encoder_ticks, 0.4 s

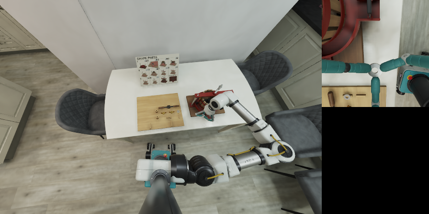R joints 120 79 -114 114 -86 87 56, 427 -346 885, 0 1 -100, -93 37 0, 18, tips 0 -15 167, 14 7 167, -13 8 166. Torso joints 272. Base. Camera 125 -7 1772, 39 2 -92, 4 -100 -1
3419,2942,746,3350,1071,3043,2687,18,0,-15,167,14,7,167,-13,8,166,272,0,0,2048

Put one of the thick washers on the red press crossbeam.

3456,3008,809,3205,1073,3165,2489,3,0,-12,165,11,5,166,-8,6,164,272,0,0,2048
